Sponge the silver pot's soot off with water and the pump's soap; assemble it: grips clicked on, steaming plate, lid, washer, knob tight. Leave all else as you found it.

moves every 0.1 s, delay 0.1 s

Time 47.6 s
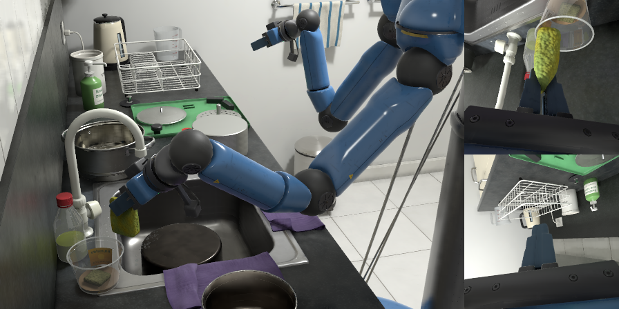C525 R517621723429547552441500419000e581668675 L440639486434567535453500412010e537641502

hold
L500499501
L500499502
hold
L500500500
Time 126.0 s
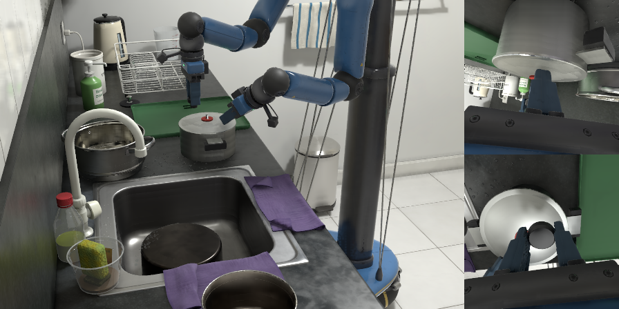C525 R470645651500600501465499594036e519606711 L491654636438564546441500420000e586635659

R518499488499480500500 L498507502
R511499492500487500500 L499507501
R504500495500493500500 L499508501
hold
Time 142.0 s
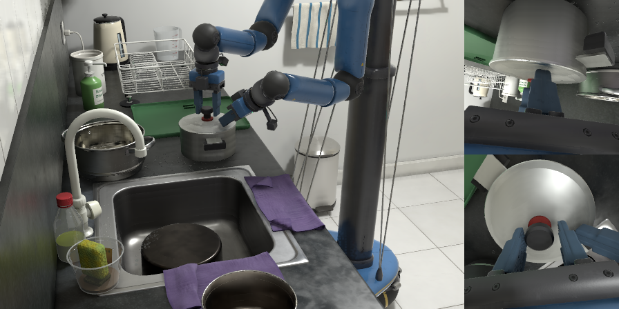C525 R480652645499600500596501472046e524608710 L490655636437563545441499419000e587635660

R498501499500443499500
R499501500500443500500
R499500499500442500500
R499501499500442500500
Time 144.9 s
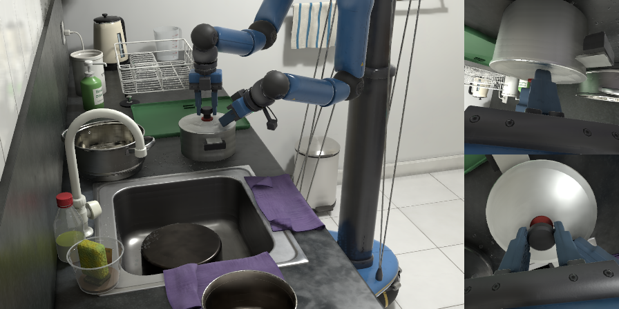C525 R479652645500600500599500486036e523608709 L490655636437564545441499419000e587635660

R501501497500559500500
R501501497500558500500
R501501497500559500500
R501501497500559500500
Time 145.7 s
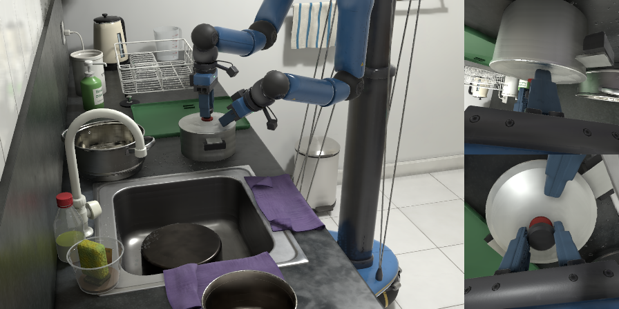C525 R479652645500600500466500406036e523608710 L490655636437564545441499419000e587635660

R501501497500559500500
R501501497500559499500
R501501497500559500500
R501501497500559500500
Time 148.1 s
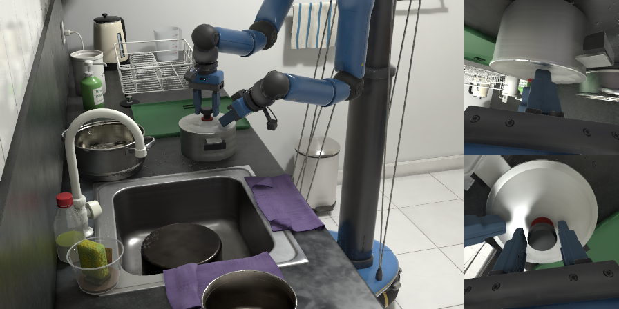C525 R479652645500600500405500533046e523608710 L490655636437563545441499419000e587635660

R499500498500467499500
R500501498500449499500
R500501498500443500500
R499501499500443500500
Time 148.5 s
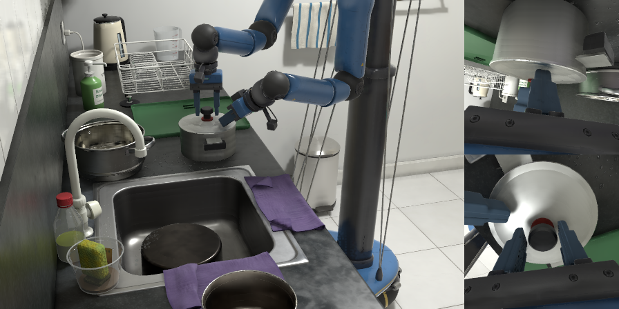C525 R479652645500600500401500489046e523608709 L490655636437563545441499419000e587635660

R499501499500443500500
R499501500500442500500
R498500500500442500500
R498501499501442499500
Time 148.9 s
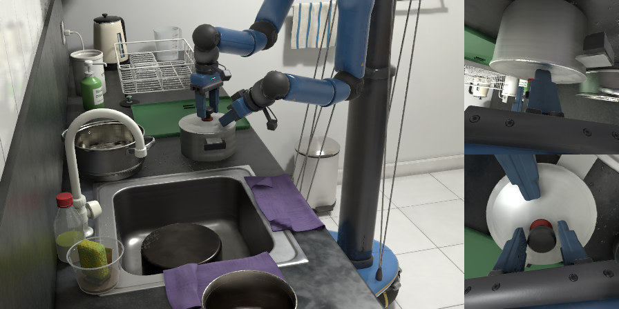C525 R480652645499600500446500416046e524608710 L490655636437563545441499419000e587635660

R499501499501442499500
R499501499500442500500
R499500499500443500500
R498500500500443500500
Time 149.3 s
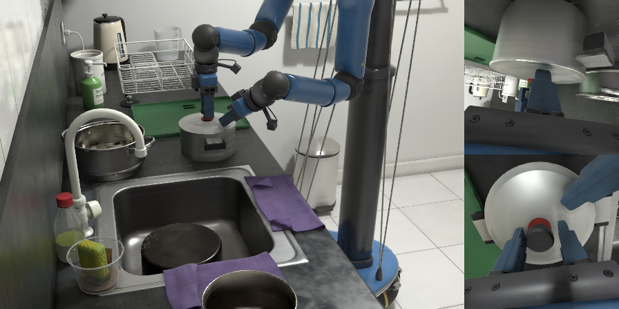C525 R479652645500600500531500405046e523608709 L490655636437563545441499419000e587635660

R498501500500442499500
R499501499500442499500
R499501499500443500500
R498501499500443500500
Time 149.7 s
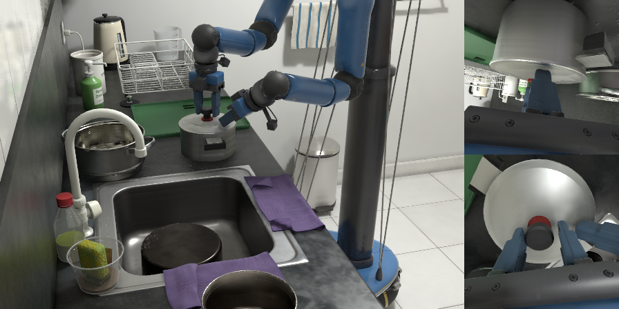C525 R479652645500600500593500464046e523608709 L490655636437563545441499419000e587635660

R498501500500442500500
R499500500500442500500
R499501499500442500500
R499501499500442500500
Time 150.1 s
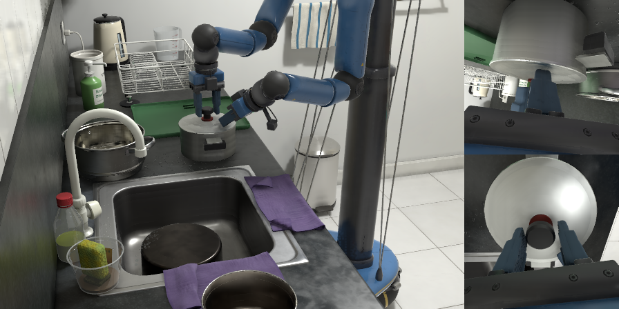C525 R479652645500600500587500549046e523608710 L490655636437563545441499419000e587635660

R498501499500442500500
R498501500500443500500
R498500500500443500500
R499501499500443500500
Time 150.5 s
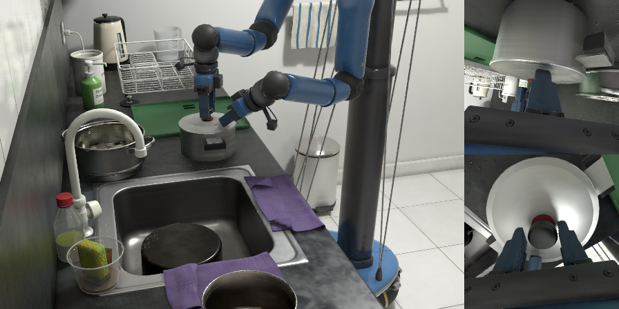C525 R479652645500600500517500599046e523608709 L490655636437563545441499419000e587635660

R499501499500442500500
R499501499500453500460
R498501500500477500460
R498501500500494500460
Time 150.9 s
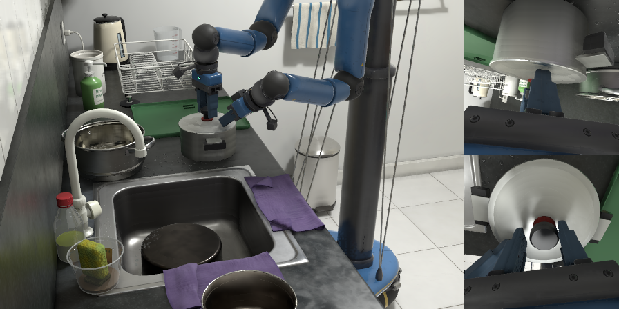C525 R479652645500600500440500580046e523608709 L490655636437563545441499419000e587635660

R500500498500499500460
hold
hold
R501501497500511499500
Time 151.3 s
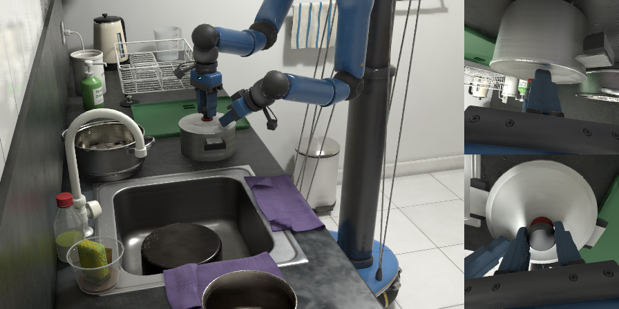C525 R479652645499600500436499576036e523608710 L490655636437564545441499419000e587635660

R501501497500535499500
R501501497500552500500
R501501497500558500500
R501501497500559500500
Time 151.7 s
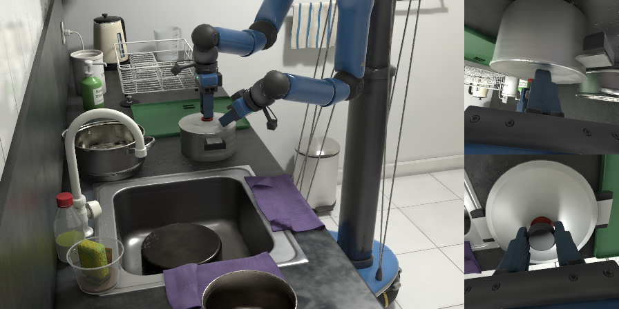C525 R479652645500600500486500599036e523608710 L490655636437564545441499419000e587635660

R501501497500559500500
R501501497500551500500
R501501497500536500500
R501501497500525500500
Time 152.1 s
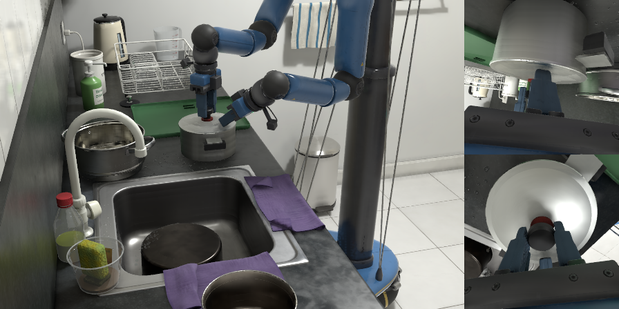C525 R479652645500600501561500580036e523608709 L490655636437564545441499419000e587635660

R501501497500520500500
R501501497500520500500
R501501497500520500500
R501501497500527500500
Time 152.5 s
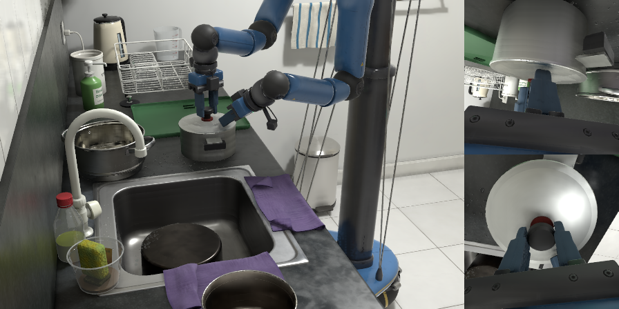C525 R479652645500600501582500557036e523608709 L490655636437564545441499419000e587635660

R501501497499543500500
R501501497500555500500
R501501497500558500500
R501501497500558501500
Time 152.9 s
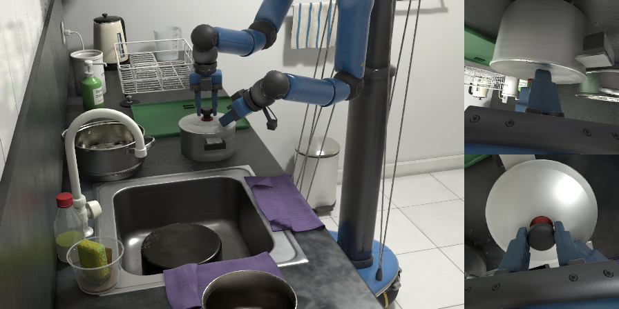C525 R479652645500600501600500493036e523607709 L490655636437564545441499419000e587635660

R501501497500558501500
R501501497500559501500
R501501497500559501500
R501501497500559500500
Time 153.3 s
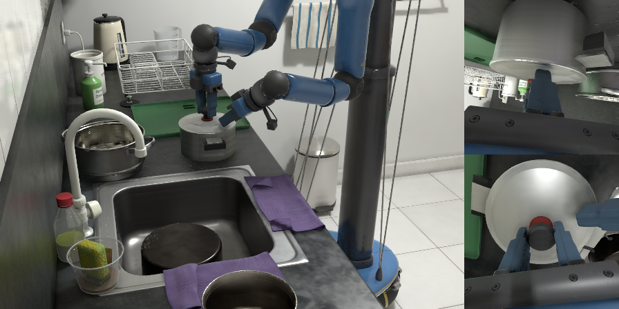C525 R479652645500600500559500419036e523608709 L490655636437564545441499419000e587635660

R501501497500559500500
R501501497500559500500
R501501497500559500500
R501501497500559500500
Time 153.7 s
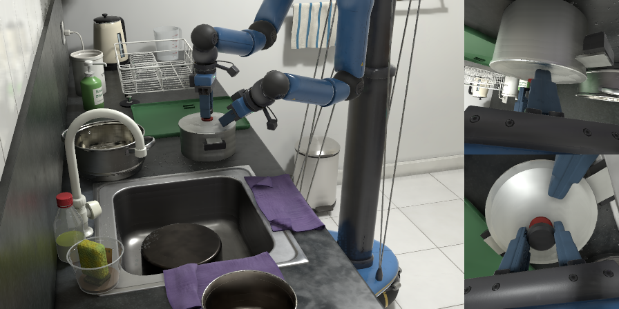C525 R479652645500600500474500403036e523608710 L490655636437564545441499419000e587635660

R501501497501559500500
R501501497501558500500
R501501497500558500500
R501501497500559500500
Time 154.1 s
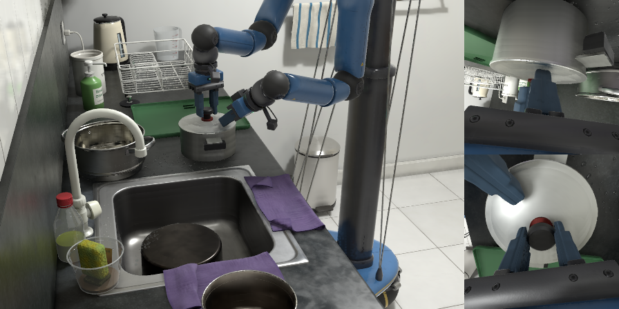C525 R479652645500600500409500459036e523608710 L490655636437564545441499419000e587635660

R501501497500559500500
R501501497500548500500
R501501497500525500500
hold
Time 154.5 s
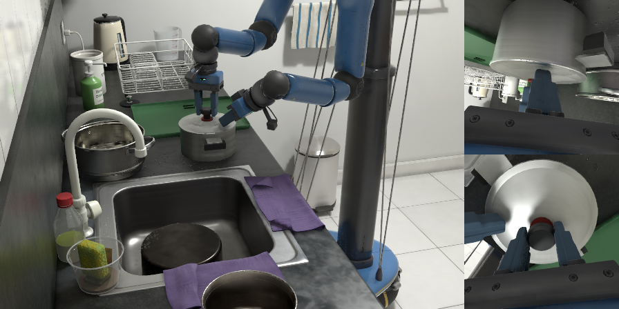C525 R479652645500600500405500532036e523608710 L490655636437564545441499419000e587635660

hold
R499501499500500500500
hold
hold
hold
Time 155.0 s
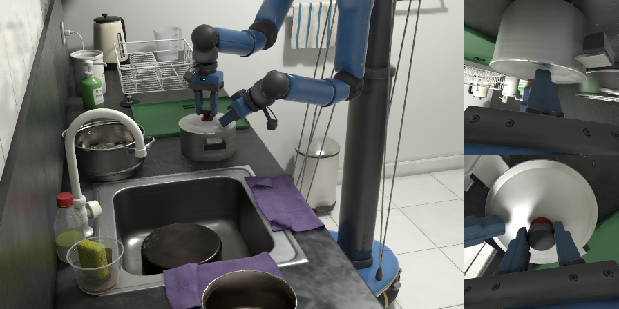C525 R479652645500600500406500533036e523608710 L490655636437563545441499419000e587635660

R499501499500500500500
hold
hold
hold
hold
R499501499500500500510
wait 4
R498500500
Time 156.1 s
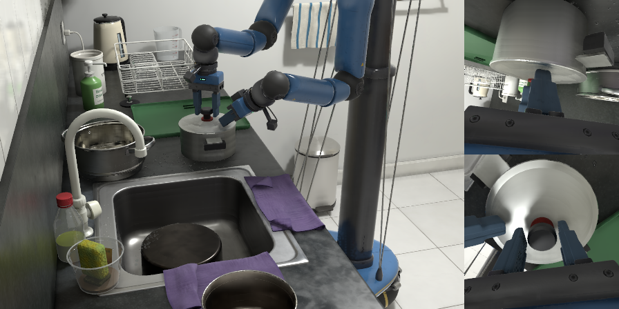C525 R479653645500600500406500533046e523608710 L490655636437563545441499419000e587635660

R498500499500488500500
R500501498500464500500
R501501497500448499500
R500501498500443499500
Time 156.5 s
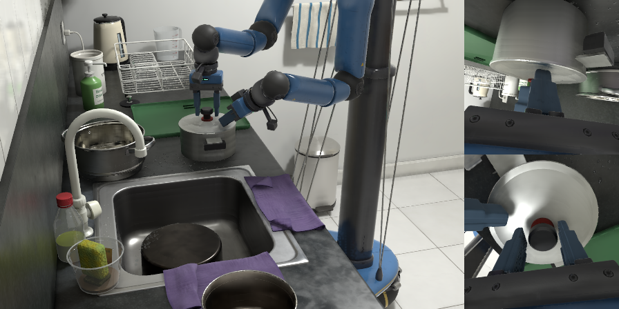C525 R479652645500600500400500498046e523608710 L490655636437563545441499419000e587635660

R498500499500442500500
R498501500500442500500
R499501500500443500500
R499501500500443500500
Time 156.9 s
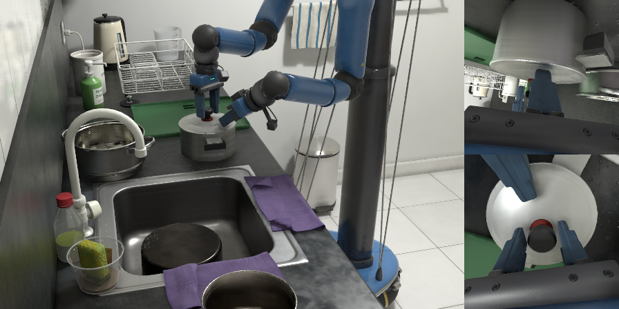C525 R479652645500600500438500421046e523608709 L490655636437563545441499419000e587635660

R499501499500442500500
R498501499501442499500
R498501499501442499500
R498500499500442500500
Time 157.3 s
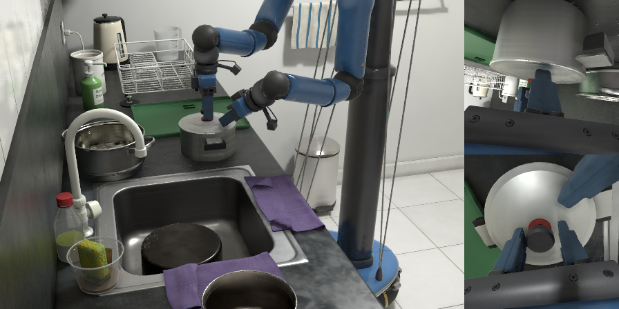C525 R479653645500600500522500402046e523608709 L490655636437563545441499419000e587635660

R499500500500442500500
R499501500500443500500
R499501499500442500500
R498501499500442500500
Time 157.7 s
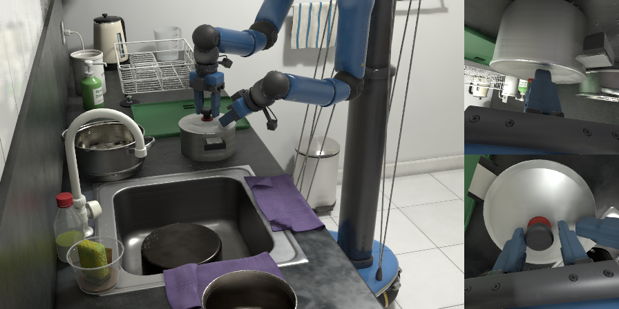C525 R479652645500600500589500455046e524608709 L490655636437563545441499419000e587635660

R498501499500443500500
R499501500501443500500
R499500500501442500500
R499500499500442499500
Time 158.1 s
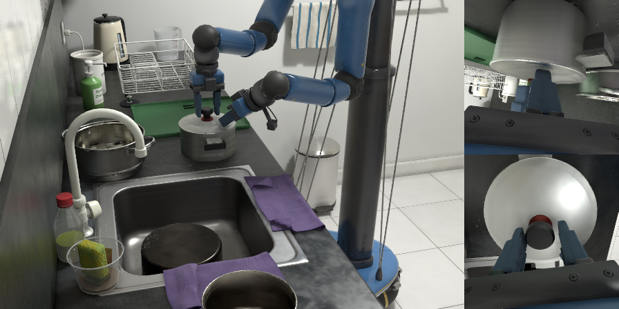C525 R479653645499600500591500541046e524608709 L490655636437563545441499419000e587635660

R498501499500442499500
R498501500500442500500
R498501500500443500500
R499501499500443500500
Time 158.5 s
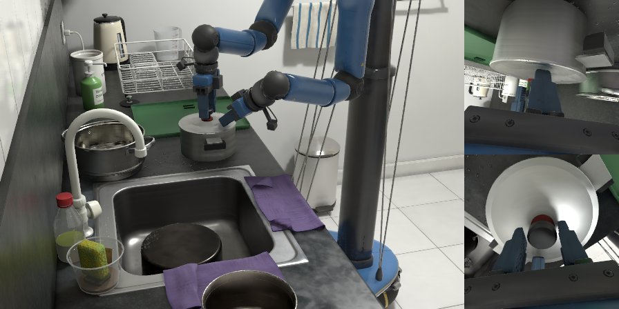C525 R479652645500600500526500597046e523608709 L490655636437563545441499419000e587635660

R499501499500442500500
R499501499500442500500
R498500500500456500460
R498500500500479500460
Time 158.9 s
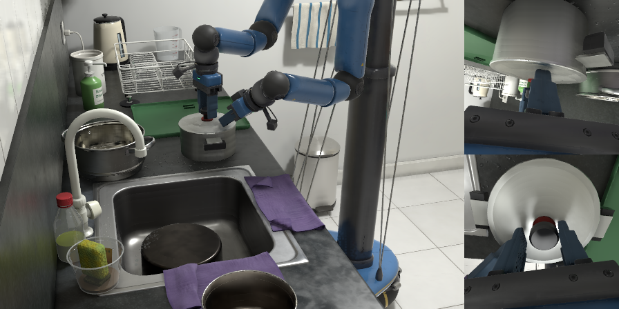C525 R479652645500600500444500583046e524608709 L490655636437563545441499419000e587635660

R499501499500495500460
R499501499
R499501499500500499460
R501501498500500499490
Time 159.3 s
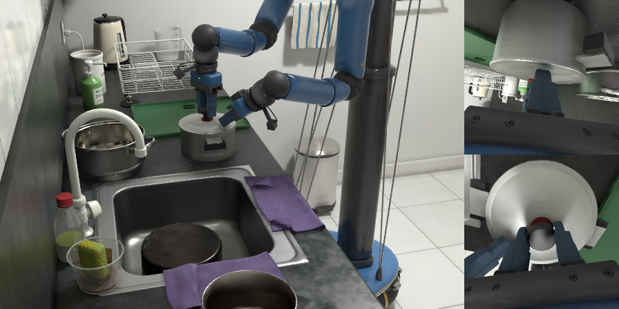C525 R479652645499600500436499577036e523608710 L490655636437564545441499419000e587635660

R501501497500513499490
R501501497500537499490
R501501497500553500500
R501501497499558500500
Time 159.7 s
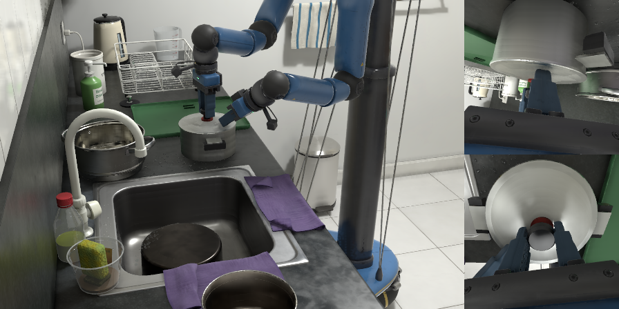C525 R479652645500600501467499594036e523608709 L490655636437564545441499419000e587635660

R501501497499558500500
R501501497499558500500
R501501497499558500500
R501501497499559500500
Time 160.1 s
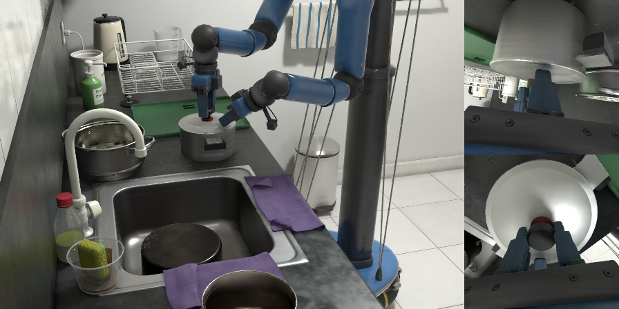C525 R479652645500600501552499586036e523608709 L490655636438564545441499419000e587635660

R501501497499559500500
R501501497499558500500
R501501497500550500500
R501501497500534501500
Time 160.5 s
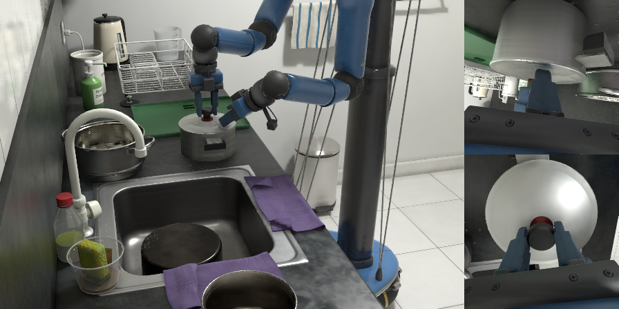C525 R479652645500600501599499516036e523608709 L490655636438564545441499419000e587635660

R501501497500523501500
R501501498500520500500
R501501498499520500500
R501501497500520501500
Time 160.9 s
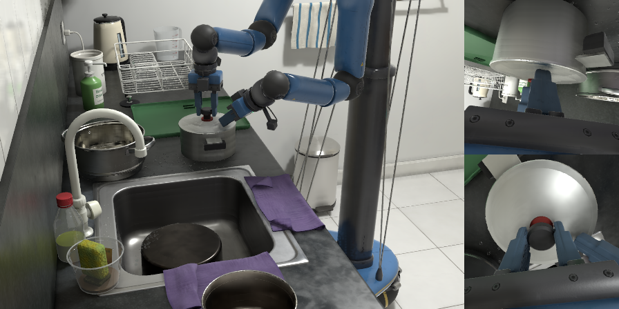C525 R479652645501600500598500479036e523608709 L490655636438564545441499419000e587635660

R501501497500520501500
R501501497500520500500
R501501497500519500500
R501501497500519501500
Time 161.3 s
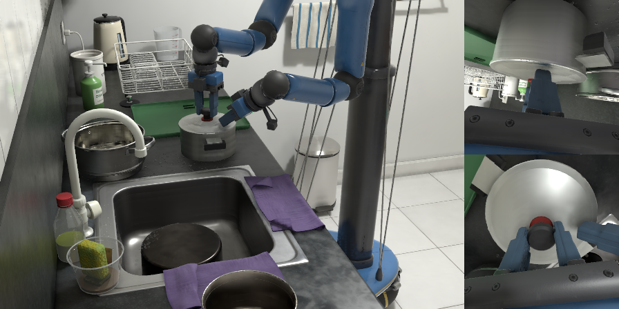C525 R479652645501600500587500451036e523608709 L490655636437564545441499419000e587635660

R501501497500520501500
R501501498500520500500
R501501498500529500500
R501501497500544501500
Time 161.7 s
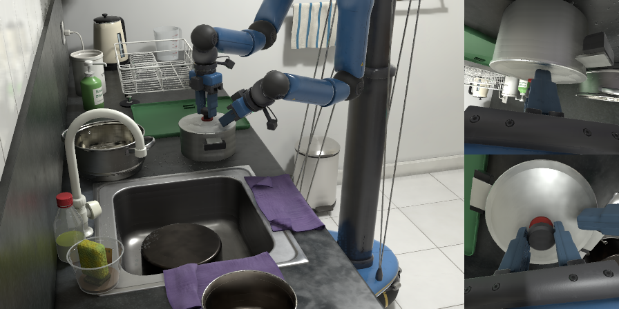C525 R479653645501600500568500427036e523608710 L490655636438564545441499419000e587635660

R501501497500554501500
R501501497500558500500
R501501497500559500500
R501501497501559500500
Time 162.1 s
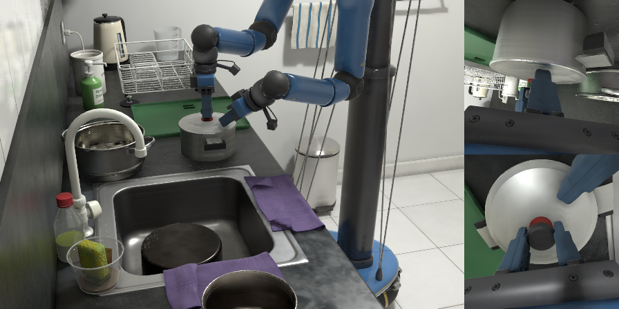C525 R479653645500600500494500400036e523608710 L490655636437564545441499419000e587635660

R501501497501559500500
R499501499500498500500 L499501499500500500500
hold
hold
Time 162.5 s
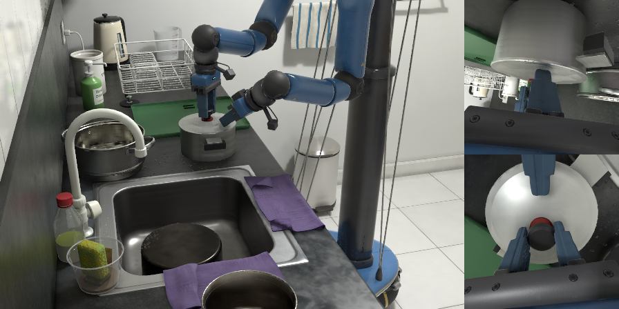C525 R479653645499600500461500408036e523608710 L491655636437564545441499419000e587635660

hold
hold
hold
L499502500
R500501500500504500500 L499504500
